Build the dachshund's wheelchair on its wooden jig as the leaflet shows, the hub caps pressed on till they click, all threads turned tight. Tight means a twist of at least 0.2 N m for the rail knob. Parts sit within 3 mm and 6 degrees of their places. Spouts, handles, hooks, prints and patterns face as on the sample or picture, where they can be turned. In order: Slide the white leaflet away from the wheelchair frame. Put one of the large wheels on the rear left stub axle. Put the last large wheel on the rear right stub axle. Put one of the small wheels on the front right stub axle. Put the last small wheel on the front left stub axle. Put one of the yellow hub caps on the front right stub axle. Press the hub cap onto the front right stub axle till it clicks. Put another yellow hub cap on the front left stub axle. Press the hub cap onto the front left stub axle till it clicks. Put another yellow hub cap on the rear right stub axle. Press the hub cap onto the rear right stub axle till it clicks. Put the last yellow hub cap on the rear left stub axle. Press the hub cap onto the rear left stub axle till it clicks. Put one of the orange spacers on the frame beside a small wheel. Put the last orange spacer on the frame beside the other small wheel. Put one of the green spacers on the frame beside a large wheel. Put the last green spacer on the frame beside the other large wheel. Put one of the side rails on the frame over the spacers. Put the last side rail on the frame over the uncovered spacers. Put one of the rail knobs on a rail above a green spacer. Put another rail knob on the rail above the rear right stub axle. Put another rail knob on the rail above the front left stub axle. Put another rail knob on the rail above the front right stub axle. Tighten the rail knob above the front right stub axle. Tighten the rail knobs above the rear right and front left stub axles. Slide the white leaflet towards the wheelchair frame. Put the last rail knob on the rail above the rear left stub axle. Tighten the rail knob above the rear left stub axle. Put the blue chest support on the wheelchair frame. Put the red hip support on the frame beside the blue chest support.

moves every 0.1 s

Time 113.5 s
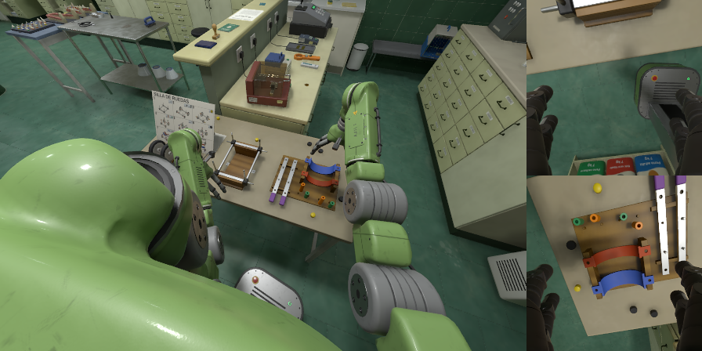C555 R572635367500600500413500550126t518426647i518574647m482574647r482426647e562587292 L444659345500600500587500450126t518574647i518426647m482426647r482574647e465619275 E530555

R500499498 L500499499
hold
Le500507502
Le500511503
hold
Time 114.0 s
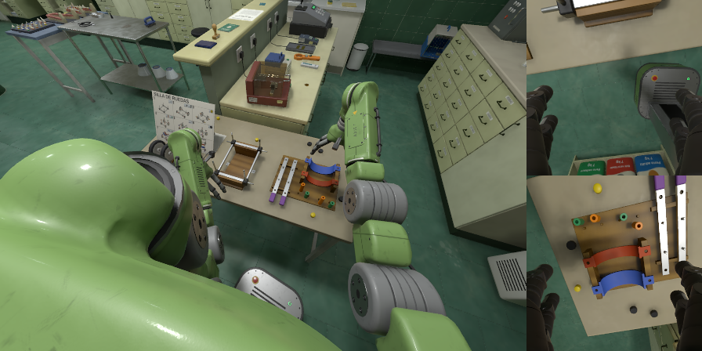C555 R571635367500600500413500550126t518426647i518574647m482574647r482426647e562587292 L444659345500600500587500450126t518574647i518426647m482426647r482574647e465620275 E530555

hold
hold
Le500507502 B500501500
Le500507502 B501507499
Le500507502 B503518497
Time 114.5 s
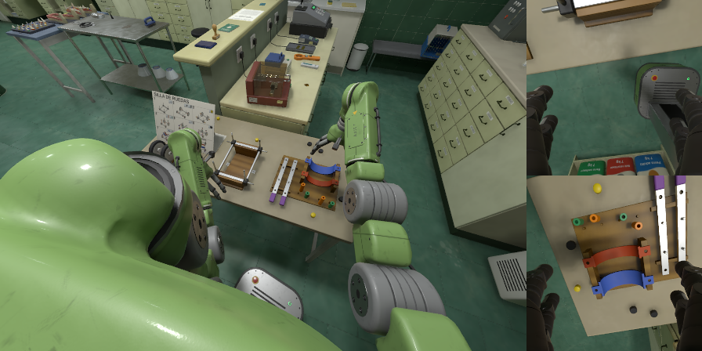C555 R571635367500600500413500550126t518426647i518574647m482574647r482426647e561587292 L444658346500600500587500450126t518574647i518426647m482426647r482574647e464621276 E530555

Le500507502 B505530494
L496502502 B507539493
B508546492
B509551491
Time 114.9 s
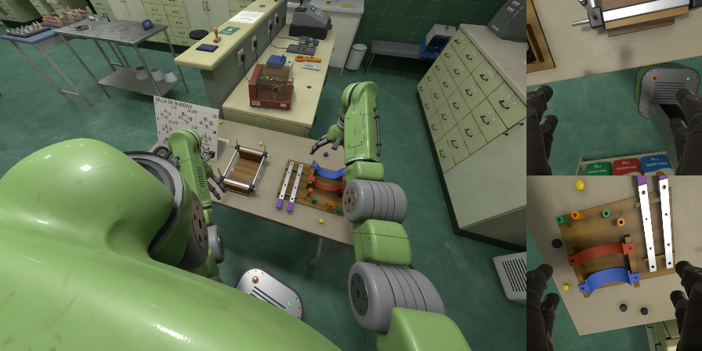C555 R571635368500600500413500550126t518426647i518574647m482574647r482426647e561587293 L444658346500600500587500450126t518574647i518426647m482426647r482574647e464621276 E530555

B509552491
B509549491
B508544492
B506537493
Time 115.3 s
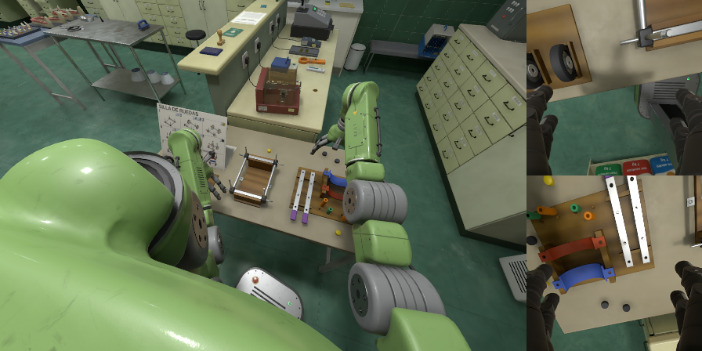C555 R572635367500600500413500550126t518426647i518574647m482574647r482426647e563587291 L445659345500600500587500450126t518574647i518426647m482426647r482574647e466620274 E530555

B504527495
B502515497
hold
hold
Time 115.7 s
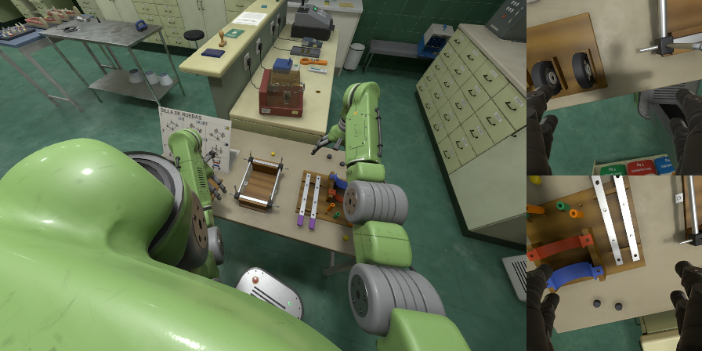C555 R573635366500600499413501550126t518426647i518574647m482574647r482426647e564587290 L445659344500600499587499450126t518574647i518426647m482426647r482574647e467620273 E530555

hold
hold
hold
hold
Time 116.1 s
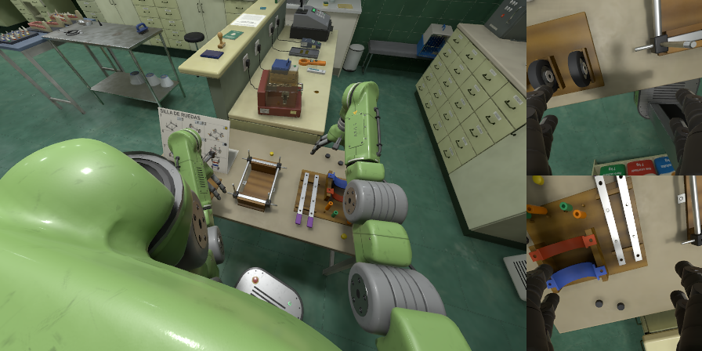C555 R571635367500600500413500550126t518426647i518574647m482574647r482426647e561587292 L444658346500600500587500450126t518574647i518426647m482426647r482574647e464621276 E530555

hold
hold
hold
hold
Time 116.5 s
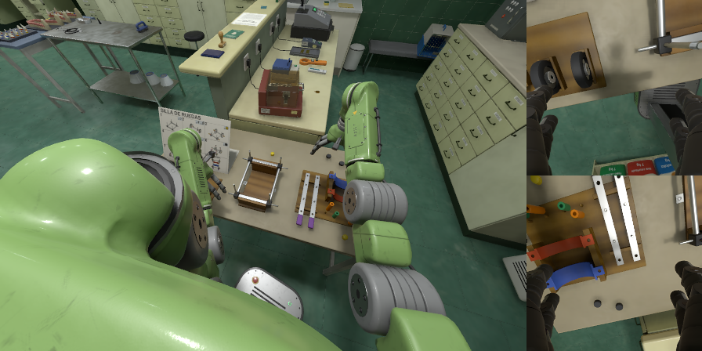C555 R572635367500600500413500550126t518426647i518574647m482574647r482426647e562587291 L444659345500600500587500450126t518574647i518426647m482426647r482574647e465621275 E530555

L503498504499504501500t500495500i500505500m500505500r500495500
L505497512497509502500t500490500i500510500m500510500r500490500
L508496519496513504500t500488500i500512500m500512500r500488500
L511496523495516505500t500490500i500511500m500511500r500489500
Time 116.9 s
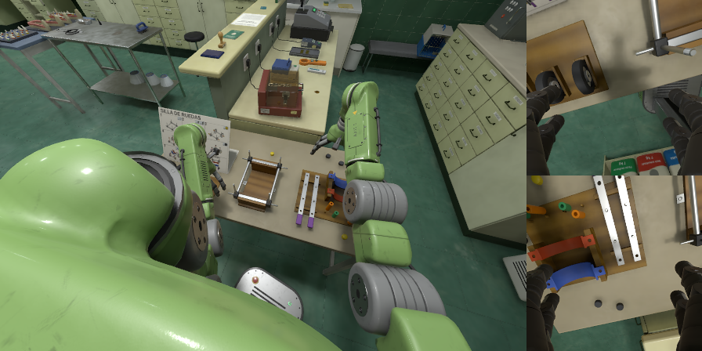C555 R571635367500600500413500550126t518426647i518574647m482574647r482426647e562587292 L446658350496600496580500440113t518564647i518436647m482436647r482564647e464618281 E530555

L513496523495517505500t500493500i500511500m500511500r500489500
L514495522496517505500t500495500i500511500m500511500r500489500
L515495522496517505500t500495500i500511500m500511500r500489500
L515496522495517505500t500494500i500511500m500511500r500489500
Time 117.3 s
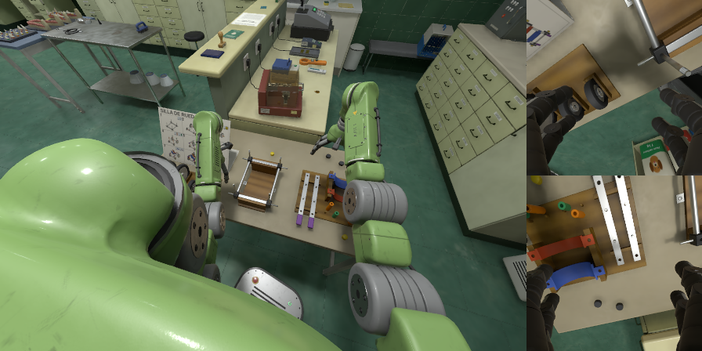C555 R572635367500600500413500550126t518426647i518574647m482574647r482426647e562587291 L451656361487599490562500421091t518556647i518449647m482449647r482551647e465613292 E530555

R500499498 L515497522495517505500t500493500i500511500m500511500r500489500
L515497522495517505500t500492500i500511500m500511500r500489500
L515497522496517505500t500491500i500512500m500512500r500488500
L515497522496517505500t500491500i500512500m500512500r500488500
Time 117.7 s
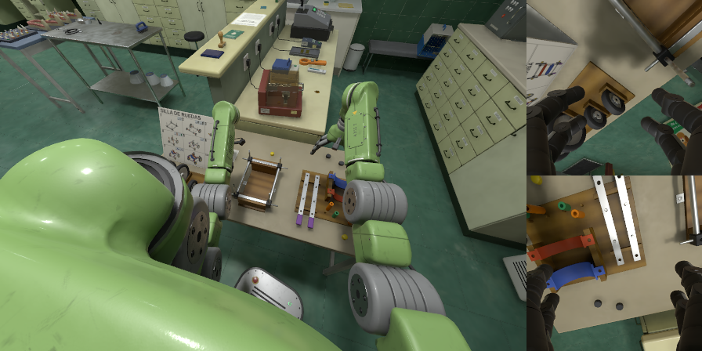C555 R571635367500600500413500550126t518426647i518574647m482574647r482426647e562587291 L458655371476596486540497408068t518546647i518462647m482462647r482538647e469608303 E530555

L515497521496517505500t500491500i500512500m500512500r500488500
L515498521495517505500t500490500i500513500m500513500r500487500e513490523
L515499522495517505500t500488500i500506500m500506500r500494500e513490523
L515499522496517505500t500488500i500506500m500506500r500494500e514491522
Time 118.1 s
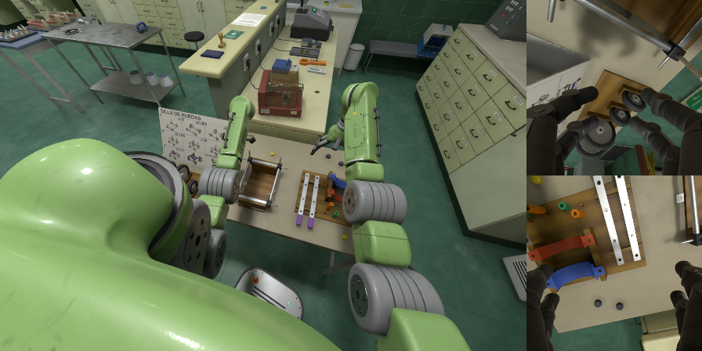C555 R571635367500600500413500550126t518426647i518574647m482574647r482426647e562587291 L463655382465592486515491402042t518534647i518476647m482476647r482524647e474604314 E530555

L514500522496518505500t500487500
L513500522496518505500t500492498i500515496m500515496r500485496
L511501522496517505500t500498500i500501500m500501500r500499500
L510502523495517505500t500499500
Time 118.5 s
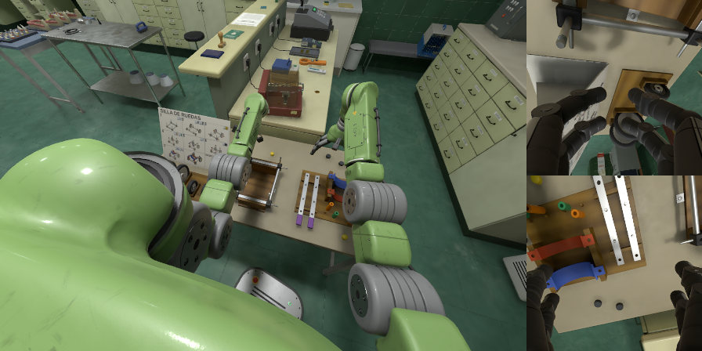C555 R571635367500600500413500550126t518426647i518574647m482574647r482426647e562587291 L469656392454588489490483402021t518522646i518485645m482485645r482515645e480601323 E530555

L506503523495517505500
L502505523496517505500
L493509520496516505500t500499500i500499500m500499500r500501500
Re501498502 L486510516497515505500e500508509
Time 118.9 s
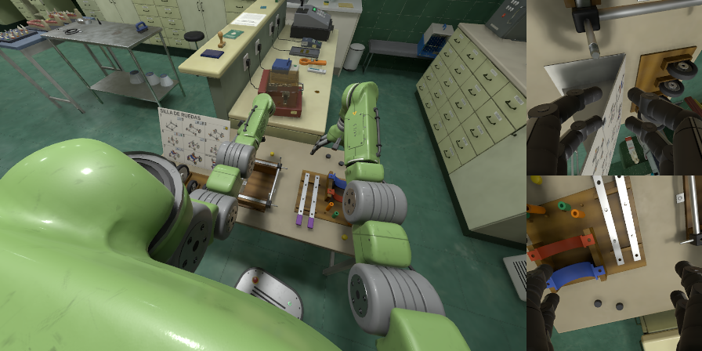C555 R571635367500600500413500550126t518426647i518574647m482574647r482426647e561587291 L469659403445583495468473409026t518521647i518479647m482479647r482521647e484598331 E530555

L483509509498510503500
L484506504
L490502501501501500500
L497501498501501500500
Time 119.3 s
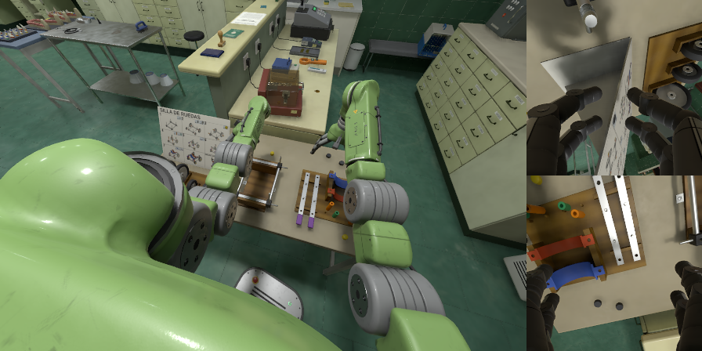C555 R571634367500600500413500550126t518426647i518574647m482574647r482426647e562586291 L463661406443582498460470413026t518521647i518479647m482479647r482521647e482600332 E530555

hold
L500498498
L499499499
L492502500
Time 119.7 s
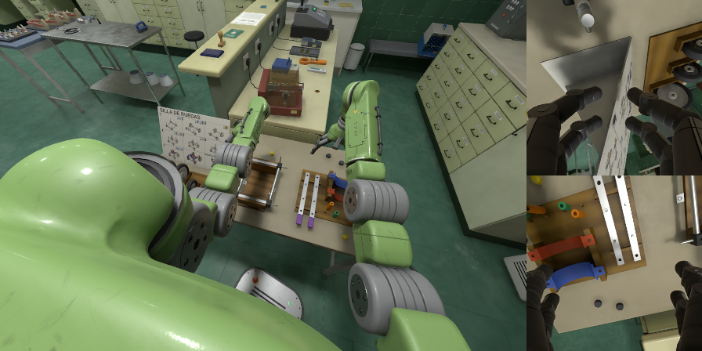C555 R571634367500600500413500550126t518426647i518574647m482574647r482426647e562586291 L462661407442582499460470413026t518521647i518479647m482479647r482521647e481600332 E530555

L485505501500500501500
L482506501
L483505502
L487504501
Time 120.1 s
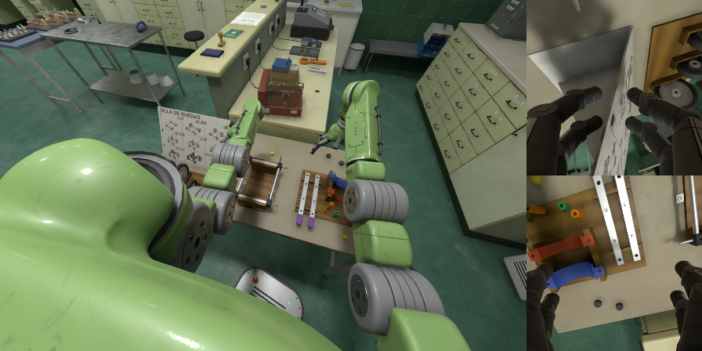C555 R571634367500600500413500550126t518426647i518574647m482574647r482426647e562586291 L455664408442581498460470413026t518521647i518479647m482479647r482521647e479602333 E530555

L491502500
hold
hold
Lt500497500i500503500m500503500r500497500
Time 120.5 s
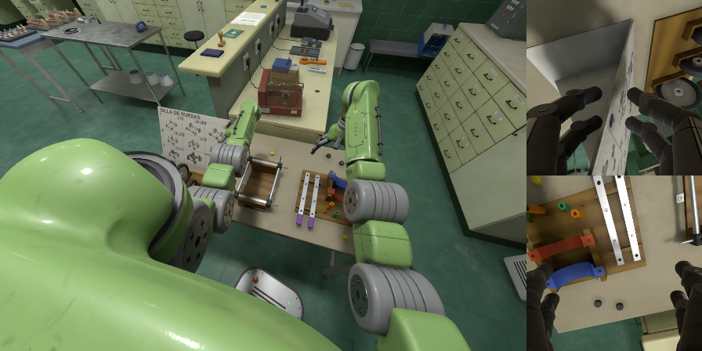C555 R571634367500600500413500550126t518426647i518574647m482574647r482426647e562586291 L453665408442581499460470413026t518521647i518479647m482479647r482521647e477602333 E530555

L500499497t500495500i500505500m500505500r500495500
Lt500495500i500505500m500505500r500495500
Lt500495500i500505500m500505500r500495500
Lt500495500i500505500m500505500r500495500
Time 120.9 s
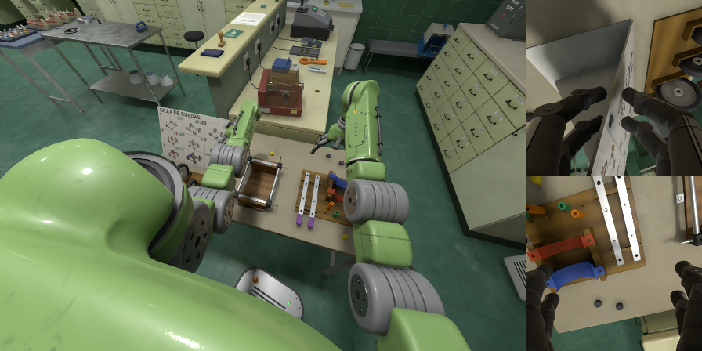C555 R571634367500600500413500550126t518426647i518574647m482574647r482426647e562586291 L453665408442581499460470413014t518514647i518485647m482485647r482515647e477602333 E530555

Lt500495500i500505500m500505500r500495500
Lt500495500i500506500m500506500r500494500
Lt500495500i500506500m500506500r500494500
Lt500495500i500506500m500506500r500494500
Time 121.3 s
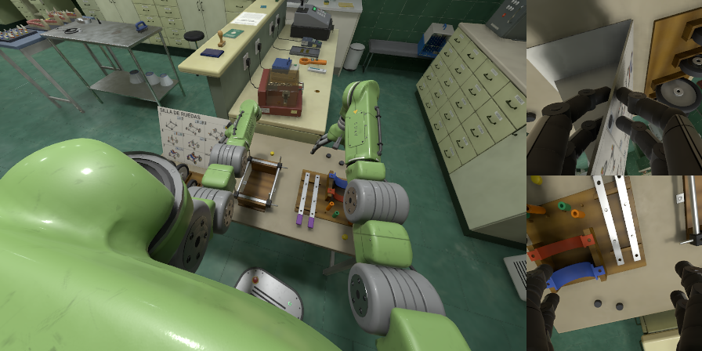C555 R571634367500600500413500550126t518426647i518574647m482574647r482426647e562586291 L453665408442581499460470413002t518509647i518491647m482491647r482509647e477602333 E530555

Lt500495500i500506500m500506500r500494500
Lt500496498i500507497m500507497r500494497
L500499498t500492495i500513493m500513493r500488493
Lt500489493i500517490m500517490r500484490
Lt500489494
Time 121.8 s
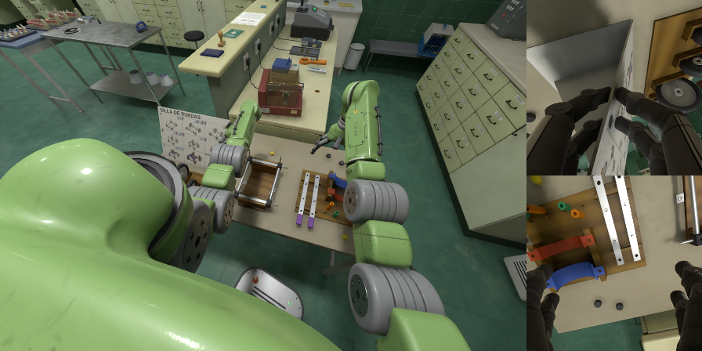C555 R571634367500600500413500550126t518426647i518574647m482574647r482426647e562586291 L453665408442581498460470413000t518507646i518493646m482493646r482507646e477602333 E530555

L500498498t500490495i500515492m500515492r500485493
hold
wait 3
L500497497
L500496496
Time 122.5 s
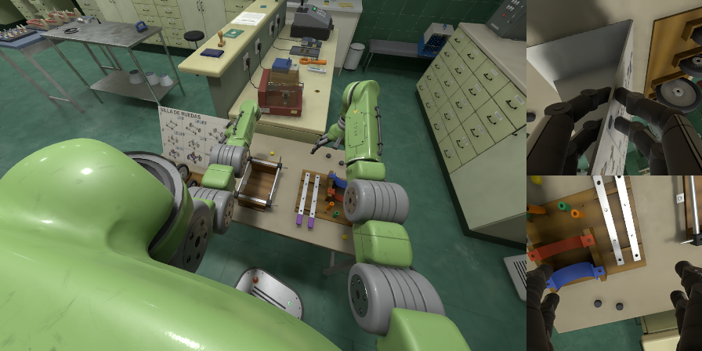C555 R571634367500600500413500550126t518426647i518574647m482574647r482426647e562586291 L453665408442581498460470413000t518507646i518493646m482493646r482507646e477603333 E530555

hold
L500497498
hold
hold
L495498499
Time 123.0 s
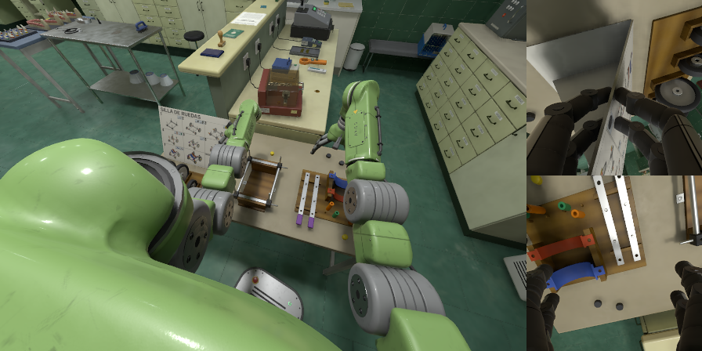C555 R571634367500600500413500550126t518426647i518574647m482574647r482426647e562586291 L453665408442581498460470413000t518507646i518493646m482492646r482507646e477603332 E530555

L489498502
L483498504
L480499504
L479500504
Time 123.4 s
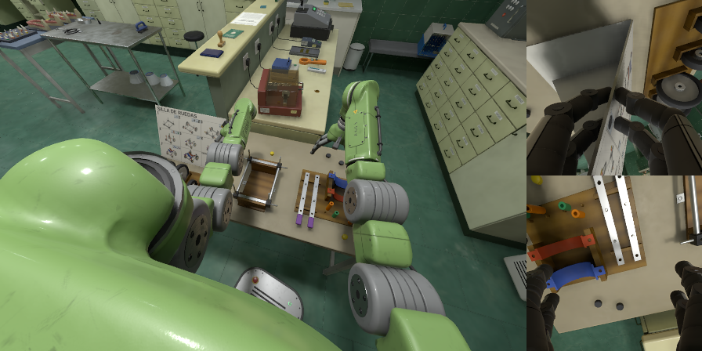C555 R571634367500600500413500550126t518426647i518574647m482574647r482426647e561586291 L446664410442581498460470413000t518507646i518493646m482492646r482506646e474602334 E530555

L479499504
L482498503501500500500
L486498503
L491499501
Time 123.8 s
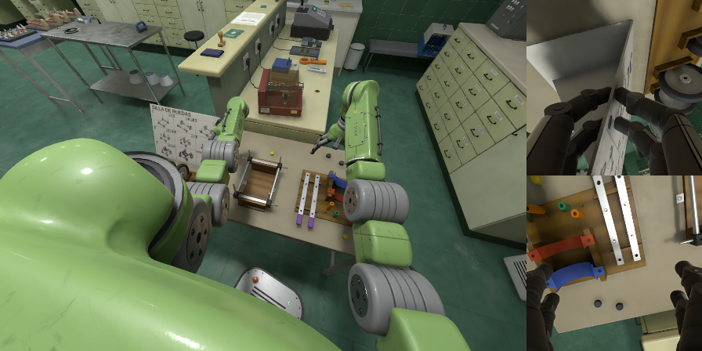C555 R571634367500600500413500550126t518426647i518574647m482574647r482426647e562586291 L439664412442582499460470413000t518507646i518493646m482492646r482506646e471601336 E530555

hold
L497499498m500516492r500487494
hold
Lt500491496r500488494
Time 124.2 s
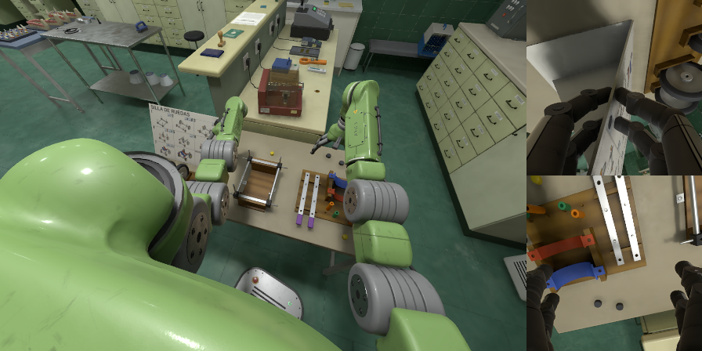C555 R571634367500600500413500550126t518426647i518574647m482574647r482426647e562586291 L438665412442581499460470413000t518507646i518493646m482492646r482506646e470601336 E530555

Lt500495498i500507497m500508497r500494498
Lt500500499i500500501m500500501r500500501
Lt500501500i500499500m500499500r500501500
Lt500501499i500499499m500499499r500501499
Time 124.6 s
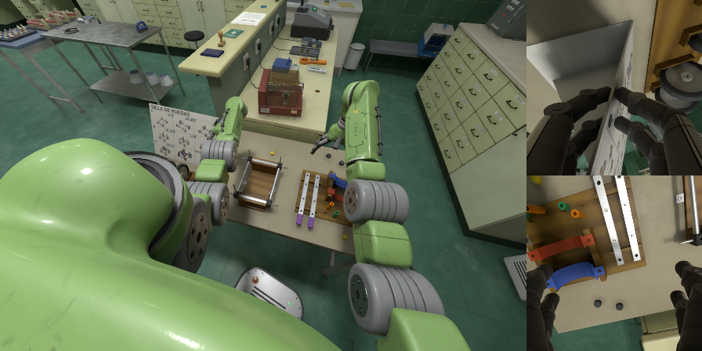C555 R571634367500600500413500550126t518426647i518574647m482574647r482426647e562586291 L438665412442581499460470413002t518508646i518491647m482490647r482508647e470601336 E530555

Lt500502500i500498499m500498499r500502499
Lt500503500i500497499m500497499r500504500
Lt500508501i500491500m500492500r500509501
Li500492500m500493500
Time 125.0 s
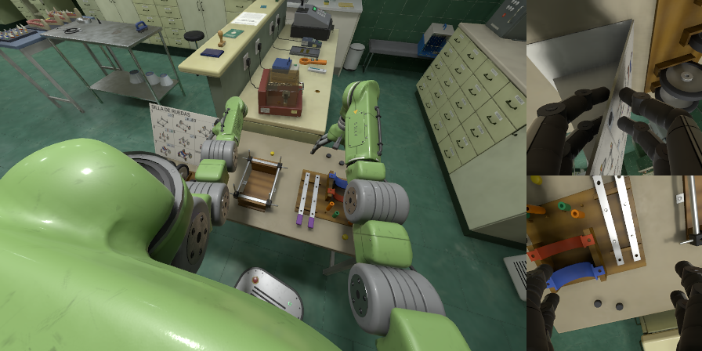C555 R571634367500600500413500550126t518426647i518574647m482574647r482426647e562586291 L438664413442581499460470413013t518514646i518486646m482485646r482513646e471601336 E530555

Lr500506500
Lt500502500r500503500
hold
Lt500501500
L505496497e503494503
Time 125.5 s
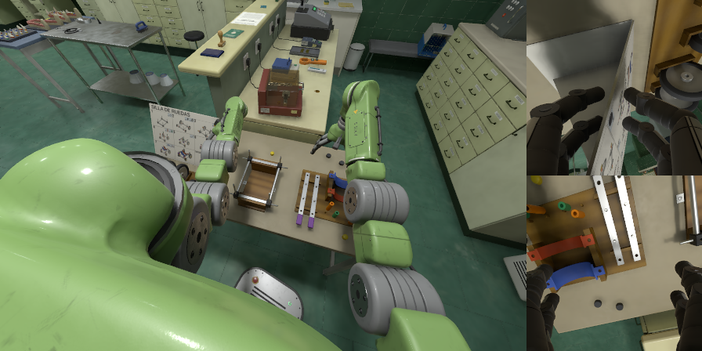C555 R571634367500600500413500550126t518426647i518574647m482574647r482426647e562586291 L438664412442581499460470413020t518518646i518482646m482482646r482518646e471601336 E530555

L514493495
L519491494
L521491493
L516491495
